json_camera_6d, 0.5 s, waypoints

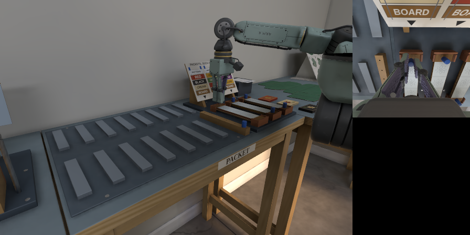R 172 -79 776, 1 93 36, 80 -22 56, 11. Base. Camera 260, -1 -93 -36
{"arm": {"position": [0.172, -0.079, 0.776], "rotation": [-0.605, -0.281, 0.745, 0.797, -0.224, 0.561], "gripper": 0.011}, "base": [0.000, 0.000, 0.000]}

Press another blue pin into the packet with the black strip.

{"arm": {"position": [0.172, -0.059, 0.784], "rotation": [-0.604, -0.282, 0.745, 0.797, -0.225, 0.561], "gripper": 0.000}, "base": [0.000, 0.000, 0.000]}
